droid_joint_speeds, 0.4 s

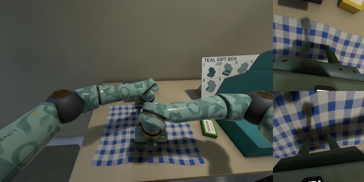R joints 96 23 -98 116 -132 100 64, 406 -50 13, 1 0 -100, 0 -100 0, 52. L joints 95 -2 -95 64 -137 92 42, 602 -48 15, 26 1 -97, 1 -100 0, 52. Torso joints 226. Base. Head 0 38. Camera 202 0 472, 79 0 -61, 0 -100 0

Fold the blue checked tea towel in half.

[-0.02, 0.00, -0.01, -0.02, -0.01, -0.02, 0.00, 0.53, -0.02, -0.01, 0.00, -0.03, 0.00, -0.02, -0.01, 0.53, -0.001, 0.000, 0.000, 0.000, 0.00, 0.00]
